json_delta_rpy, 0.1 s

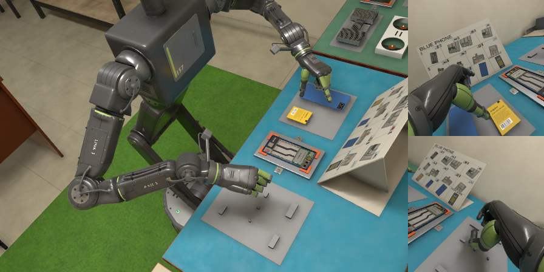R 438 -179 104, 27 40 -87, 90 20 38, 16, tips 17 25 106, 17 68 107, 7 43 74, -10 40 66, -21 39 60. L 438 193 102, 27 -41 -87, -91 20 -37, 71, tips 15 12 123, 15 -104 124, 6 -44 74, -10 -40 66, -21 -39 59. Base. Camera 750 -620 1010, -47 43 -77, 81 56 -18

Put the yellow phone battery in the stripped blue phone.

{"left": {"position": {"x": -1.7, "y": -1.7, "z": -1.9}, "rotation": {"roll": 0.2, "pitch": 1.0, "yaw": -3.8}, "grip": 0.55, "thumb": {"thumb_x": 0.0, "thumb_y": -2.1, "thumb_z": -0.2}, "index": {"index_x": 0.0, "index_y": 1.6, "index_z": -0.7}}}
